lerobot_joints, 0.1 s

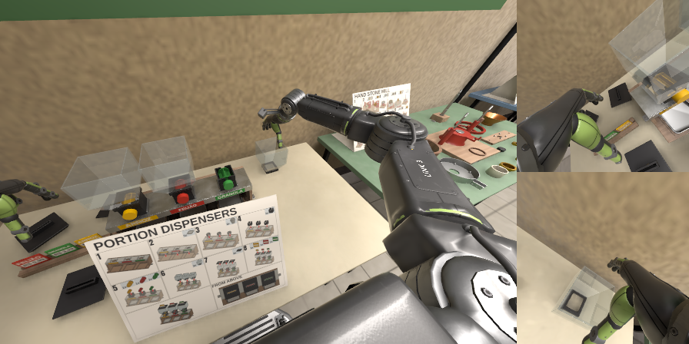R joints 89 44 -92 65 75 -53 26, 671 -319 190, 0 0 -100, 100 1 0, 96, tips 15 -28 113, 21 122 114, 4 122 115, -12 123 111, -29 119 91. L joints 75 76 -64 106 72 -70 31, 500 382 250, -1 0 -100, -100 1 1, 96, tips 15 13 123, 24 -106 124, 6 -107 125, -10 -40 66, -22 -39 60. Torso joints 405. Base. Head -21 45. Camera 99 -30 616, 66 -26 -71, -37 -93 0
{"right_j1.pos": 89.1, "right_j2.pos": 43.5, "right_j3.pos": -91.7, "right_j4.pos": 64.8, "right_j5.pos": 75.4, "right_j6.pos": -53.3, "right_j7.pos": 25.7, "right_grip.pos": 100, "right_thumb_x.pos": 14.7, "right_thumb_y.pos": -28.4, "right_thumb_z.pos": 113.5, "right_index_x.pos": 20.7, "right_index_y.pos": 122.1, "right_index_z.pos": 113.6, "right_middle_x.pos": 3.6, "right_middle_y.pos": 122.3, "right_middle_z.pos": 115.1, "right_ring_x.pos": -12.1, "right_ring_y.pos": 122.9, "right_ring_z.pos": 111.5, "right_little_x.pos": -28.6, "right_little_y.pos": 118.9, "right_little_z.pos": 90.6, "left_j1.pos": 75.2, "left_j2.pos": 75.8, "left_j3.pos": -64.3, "left_j4.pos": 106.3, "left_j5.pos": 71.6, "left_j6.pos": -69.7, "left_j7.pos": 30.5, "left_grip.pos": 100, "left_thumb_x.pos": 15.1, "left_thumb_y.pos": 12.7, "left_thumb_z.pos": 122.8, "left_index_x.pos": 23.6, "left_index_y.pos": -106.2, "left_index_z.pos": 124.1, "left_middle_x.pos": 6.2, "left_middle_y.pos": -106.6, "left_middle_z.pos": 125.1, "left_ring_x.pos": -10.2, "left_ring_y.pos": -40.0, "left_ring_z.pos": 66.3, "left_little_x.pos": -21.7, "left_little_y.pos": -38.9, "left_little_z.pos": 60.1, "t1.pos": 404.6, "forward.pos": 0.0, "left.pos": 0.0, "turn_left.pos": 0.0, "pan.pos": -21.5, "tilt.pos": 44.8}

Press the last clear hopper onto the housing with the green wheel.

{"right_j1.pos": 88.1, "right_j2.pos": 43.5, "right_j3.pos": -91.7, "right_j4.pos": 64.5, "right_j5.pos": 74.7, "right_j6.pos": -52.2, "right_j7.pos": 25.9, "right_grip.pos": 100, "right_thumb_x.pos": 14.6, "right_thumb_y.pos": -28.7, "right_thumb_z.pos": 113.3, "right_index_x.pos": 20.7, "right_index_y.pos": 122.1, "right_index_z.pos": 113.6, "right_middle_x.pos": 3.6, "right_middle_y.pos": 122.3, "right_middle_z.pos": 115.0, "right_ring_x.pos": -12.1, "right_ring_y.pos": 123.0, "right_ring_z.pos": 111.4, "right_little_x.pos": -28.6, "right_little_y.pos": 119.0, "right_little_z.pos": 90.4, "left_j1.pos": 75.2, "left_j2.pos": 75.8, "left_j3.pos": -64.3, "left_j4.pos": 106.3, "left_j5.pos": 71.6, "left_j6.pos": -69.7, "left_j7.pos": 30.5, "left_grip.pos": 100, "left_thumb_x.pos": 14.9, "left_thumb_y.pos": 12.7, "left_thumb_z.pos": 123.0, "left_index_x.pos": 23.8, "left_index_y.pos": -105.4, "left_index_z.pos": 124.3, "left_middle_x.pos": 6.7, "left_middle_y.pos": -106.2, "left_middle_z.pos": 125.1, "left_ring_x.pos": -10.3, "left_ring_y.pos": -40.1, "left_ring_z.pos": 66.2, "left_little_x.pos": -21.1, "left_little_y.pos": -39.1, "left_little_z.pos": 60.2, "t1.pos": 404.7, "forward.pos": 0.0, "left.pos": 0.1, "turn_left.pos": 0.0, "pan.pos": -21.5, "tilt.pos": 44.8}
